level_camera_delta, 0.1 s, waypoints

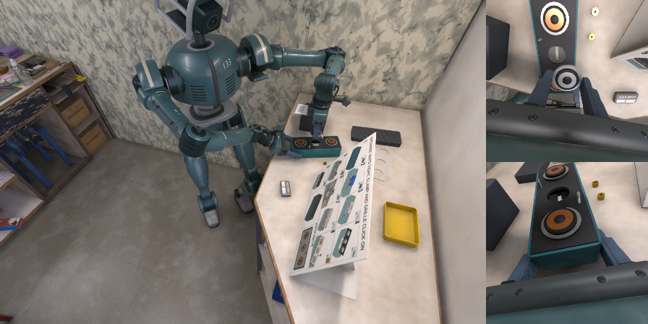R 188 813 800, 89 46 -1, -1 0 -100, 80. L 247 696 779, -1 100 -1, -24 -1 -97, 43. Base. Camera 830, -4 74 67, 100 6 0

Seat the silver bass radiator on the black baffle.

R500500501500500500490 L507517511501486500497 B500500500
